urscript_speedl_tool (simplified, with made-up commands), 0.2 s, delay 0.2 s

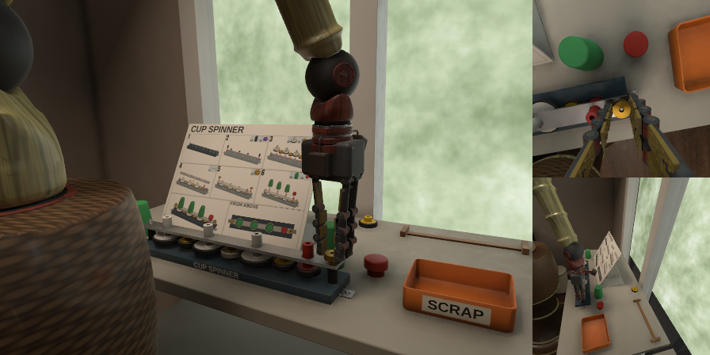R 103 253 611, 0 100 0, 75 0 -66, 28. Camera 338, -1 21 98, 100 4 0

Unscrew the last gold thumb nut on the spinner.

speedl(in_tool([0.000, 0.000, 0.000, 0.00, -0.01, -1.05]), a=5)
rq_move(217)
